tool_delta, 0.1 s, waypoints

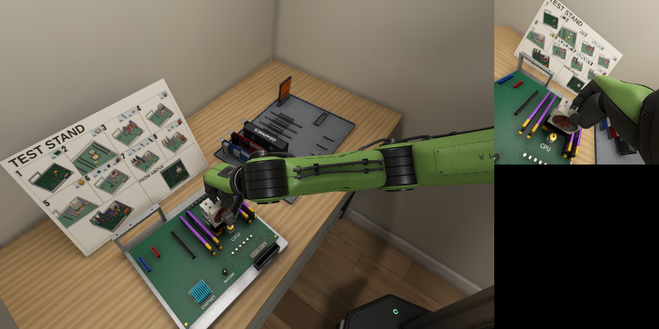R -65 574 354, -5 100 5, -70 -7 71, 4, tips 15 36 124, 23 56 126, 5 56 125, -10 43 56. Base. Camera 730, 0 78 63, 100 0 0

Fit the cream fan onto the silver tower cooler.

R499499509501500500496t504522491i498487495m500488493r500500500 B500500500
